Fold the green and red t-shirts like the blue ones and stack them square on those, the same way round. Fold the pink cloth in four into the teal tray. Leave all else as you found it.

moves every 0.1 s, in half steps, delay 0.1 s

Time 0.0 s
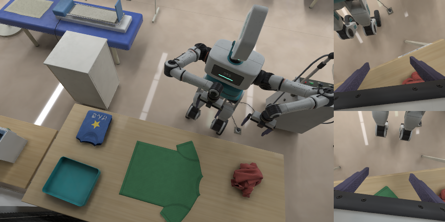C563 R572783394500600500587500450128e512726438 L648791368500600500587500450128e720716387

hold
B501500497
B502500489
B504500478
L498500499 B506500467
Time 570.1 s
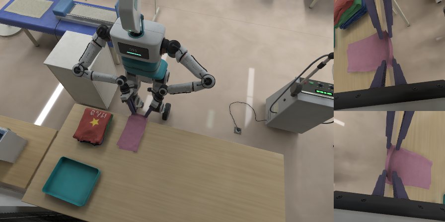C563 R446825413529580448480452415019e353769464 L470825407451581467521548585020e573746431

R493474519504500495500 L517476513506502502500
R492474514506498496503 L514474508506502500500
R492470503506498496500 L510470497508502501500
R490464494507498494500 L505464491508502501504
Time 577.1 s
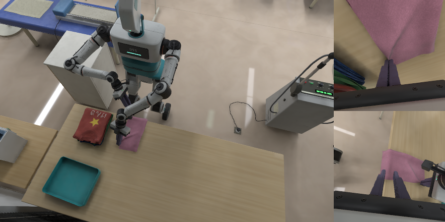C563 R441809410536583457478463410025e346757463 L424829350481588456587495452002e500739406

hold
hold
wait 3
L501496498
L501488498500498500500
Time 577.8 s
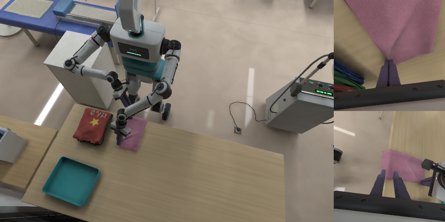C563 R441809410536583457478463410025e346757463 L424828350481588456587495452002e501739406

L501476496
L504470495500496500500
L511472489502494501500
L515478484502490501500
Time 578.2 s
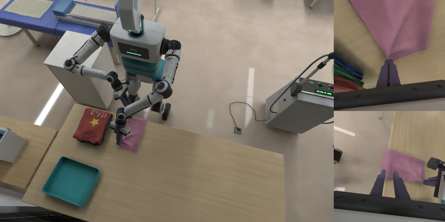C563 R441809410536583457478463410025e346757463 L425823349482588456589495454002e502736406

L516484480500490500500
L515492482500490500500
L512506485500490500500
L509518488500492500500
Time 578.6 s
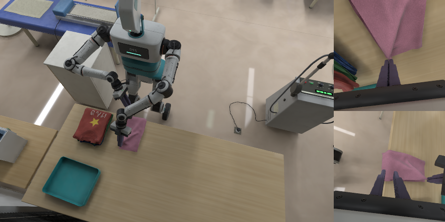C563 R441809410536583457478463410025e346757463 L429821345486588455592495461002e502735406

L505524493498494499500
L502520494
L501512498500498500500
hold
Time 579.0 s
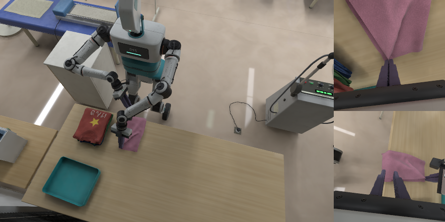C563 R441809410536583457478463410025e346757463 L429825343487588454593495464002e500738406

hold
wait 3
R497504501497498497506
R493508506494496493520
R489514511494494489500
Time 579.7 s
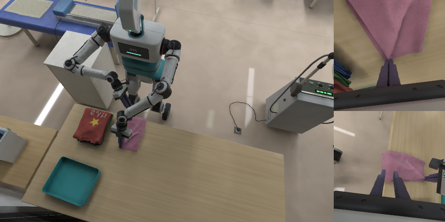C563 R441810410538581456479462410025e344758466 L429825344487588454593495464002e500738406

R489516513491494486534
R486518514489492483500
R486518514489492483514
R486516514489492485500
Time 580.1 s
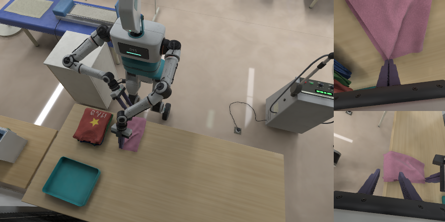C563 R438813413549574453479458412070e336760478 L429825344487588454593495464002e500738406

R488516515489492485507
R489514511492494488500
R491510507495496492500
R494504504498496495500
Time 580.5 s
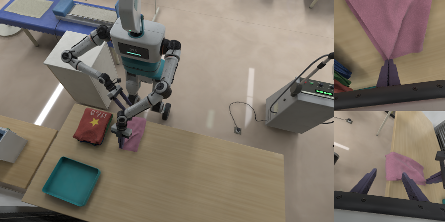C563 R436816416558565451479454414080e332761488 L429825344487588454593495464002e500738406

R497502501499498497500
hold
hold
R500500494499502504491
